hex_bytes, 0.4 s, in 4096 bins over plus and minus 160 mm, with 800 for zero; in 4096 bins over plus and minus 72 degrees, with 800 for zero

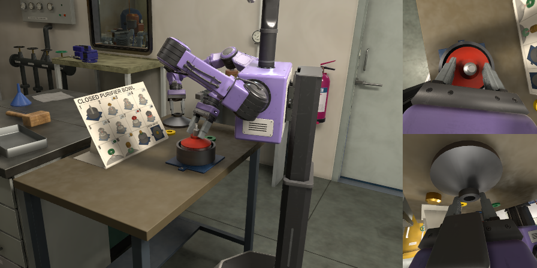R -117 558 1882, 10 83 -55, 98 0 18, 47. L -14 498 1393, -43 83 -36, -64 0 77, 62. Base. Camera 1471, 1 34 94, 100 -2 0

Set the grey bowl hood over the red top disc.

63280155E7F68027F5BC09A880858380B8277E2577800800800
